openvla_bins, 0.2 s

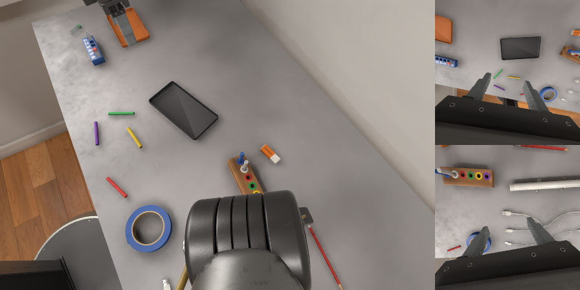R 44 190 454, 0 40 92, 63 71 -31, 80. L -202 -250 524, 5 42 90, 53 76 -38, 69. Camera 662, 0 -42 -91

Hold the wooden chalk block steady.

133 124 135 138 122 109 176 146 144 132 128 151 136 69
